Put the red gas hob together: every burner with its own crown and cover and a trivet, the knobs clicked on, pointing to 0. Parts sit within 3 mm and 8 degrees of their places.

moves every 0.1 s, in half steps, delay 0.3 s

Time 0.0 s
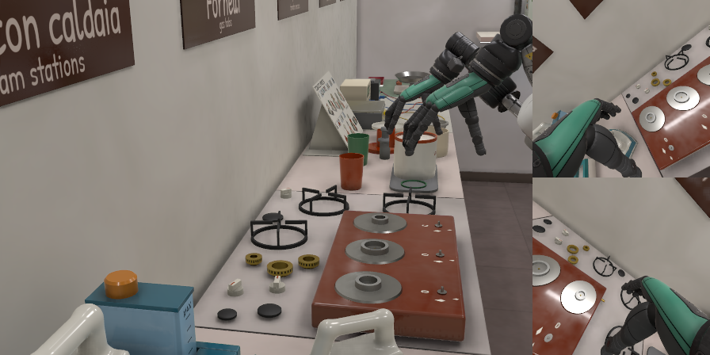C517 R587592635500600500403500525096t515488623i521606624m504606625r487607622l472604602e655577694 L573574519501600500597499476096t515512623i521394624m504394625r487393622l472396602e627596480

hold
R502492500 L502492500
R506476498500500502500e492494499 L506478500500500502500e504482500
R508460497e492484497 L508460499e508466497
R508446497e496470494 L510446497e504454502
R506444500e497464490 L506444498500500500500e500450506
R500448500e503460492 L500450500e502452504
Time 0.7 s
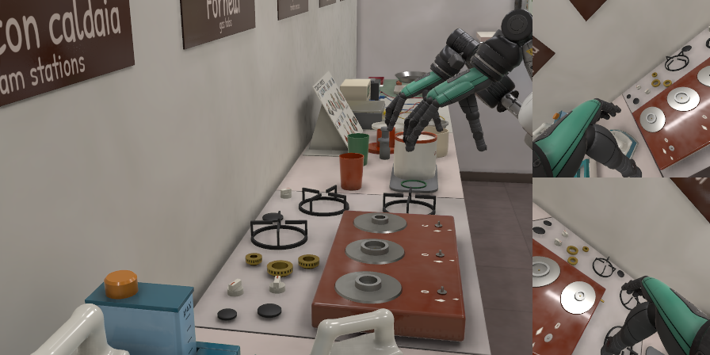C517 R588586634499600500403499525096t515488623i521606624m504606625r487607622l472604602e654575693 L574569519500600500597501476096t515512623i521394624m504394625r487393622l472396602e628592480

R498458500500500500500e507460493 L498456500500500500500e504456504
R498464500e508464495 L498464500e502464502
R498464500e506466496 L498464500e502464504
R498462500e507464493 L498464502e502462504
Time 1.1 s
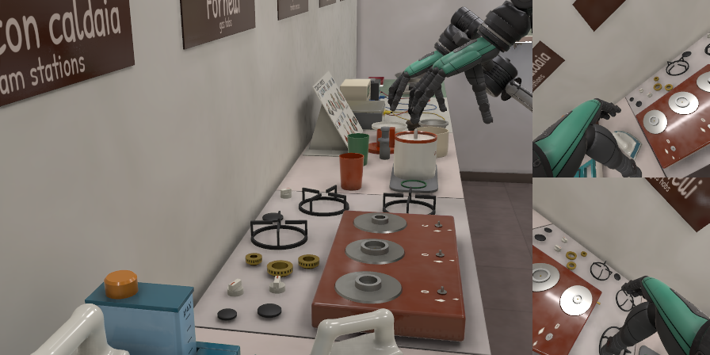C517 R589574634499600500403499525096t515488623i521606624m504606625r487607622l472604602e655567691 L575557518499600500597501476096t515512623i521394624m504394625r487393622l472396602e629581481

R498470502e506470496 L498468502e502468504
R498472502e504472496 L496470500500500498500e500470504
R496474502e504472496 L494474500e502470504
R496484500500500498500e502478498 L494484502e506476498
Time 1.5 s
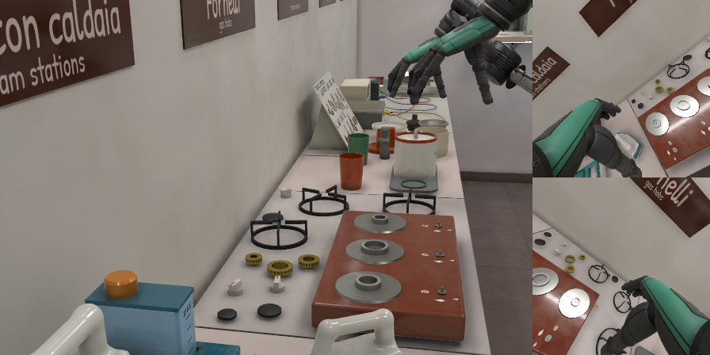C517 R588568634499600500403499525096t515488623i521606624m504606625r487607622l472604602e656559690 L574550518499600500597501476096t515512623i521394624m504394625r487393622l472396602e629573482

R496498500e498496500 L496498502
R498502500e498502500
hold
L498494500500500500500
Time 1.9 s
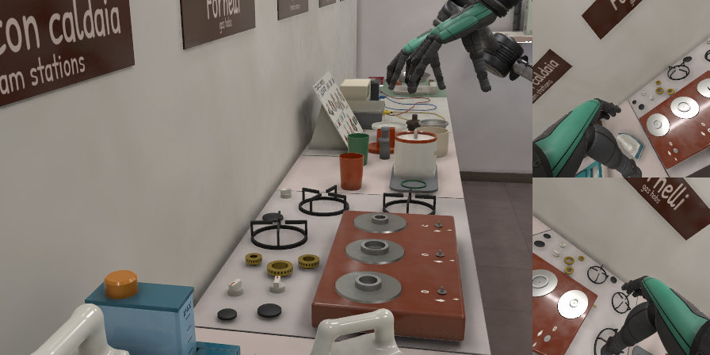C517 R588564635500600500403500525096t515488623i521606624m504606625r487607622l472604602e656555689 L573547519500600500597500476096t515512623i521394624m504394625r487393622l472396602e630568482

hold
B501501500
B505503500
B511506500
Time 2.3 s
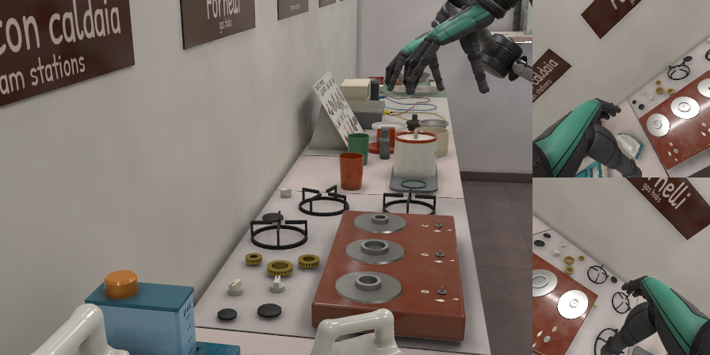C517 R587565635500600500403500525096t515488623i521606624m504606625r487607622l472604602e656556689 L573547519501600500597499476096t515512623i521394624m504394625r487393622l472396602e629569482

B517510501
B523513501
B528516501
B532519500
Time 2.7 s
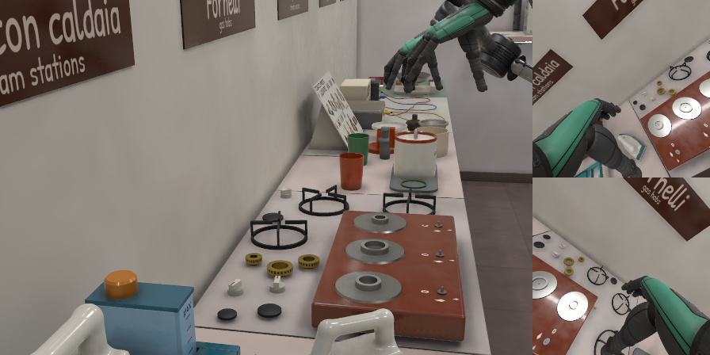C517 R583564634500600500403500525096t515488623i521606624m504606625r487607622l472604602e651556688 L569547517500600500597500476096t515512623i521394624m504394625r487393622l472396602e625569481

B535520500
B537521501
B537521502
B535520501
